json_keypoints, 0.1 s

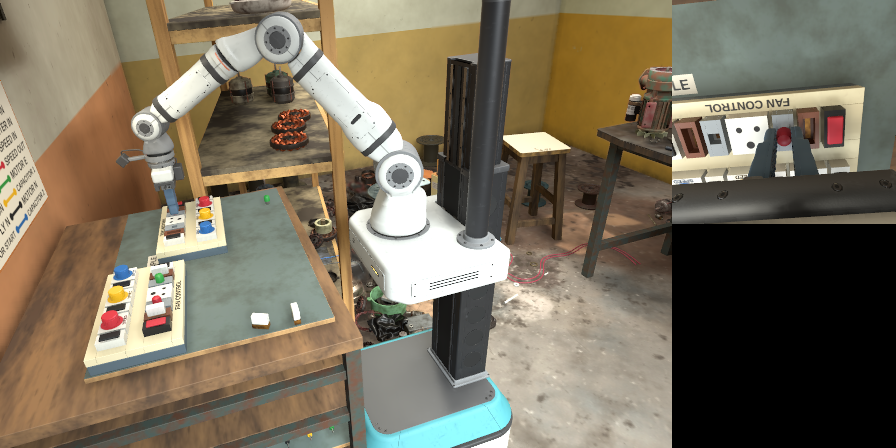R 610 -185 79, 0 0 -100, -2 -100 0, 15. Base. Camera 485 962 566, -23 -85 -47, -95 30 -7
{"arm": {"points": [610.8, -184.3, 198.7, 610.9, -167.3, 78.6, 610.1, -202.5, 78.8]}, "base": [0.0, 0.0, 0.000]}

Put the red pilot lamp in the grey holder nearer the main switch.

{"arm": {"points": [611.4, -185.3, 197.4, 611.2, -162.4, 77.5, 610.2, -207.6, 77.4]}, "base": [0.2, 0.0, 0.000]}
